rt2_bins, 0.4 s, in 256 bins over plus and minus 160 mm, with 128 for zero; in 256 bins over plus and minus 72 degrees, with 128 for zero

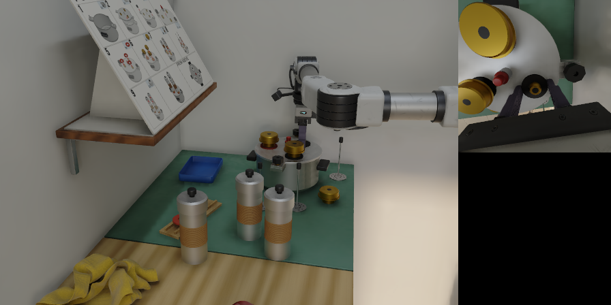R 729 -238 118, 0 -1 -100, 18 -98 1, 50. Base. Camera 466 1092 633, 33 -86 -38, -94 -35 -1

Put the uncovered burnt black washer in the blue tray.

0 128 128 134 128 128 128 162 128 128 128
